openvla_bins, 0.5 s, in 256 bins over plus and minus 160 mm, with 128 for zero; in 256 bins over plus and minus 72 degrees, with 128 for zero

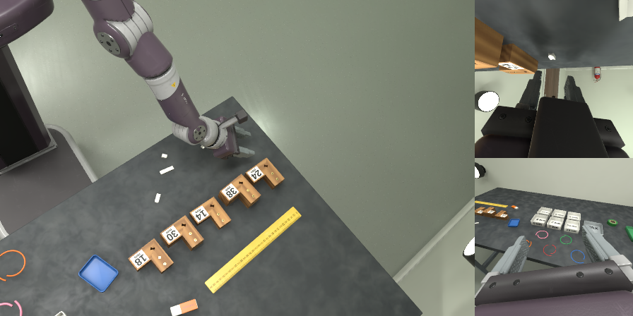R -727 121 786, 72 68 12, -48 62 -62, 94. L 23 -36 1218, 59 15 79, -19 -93 31, 42. Camera 1131, 17 -41 -90

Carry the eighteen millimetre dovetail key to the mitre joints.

128 128 128 128 128 128 255 127 130 129 126 133 124 115
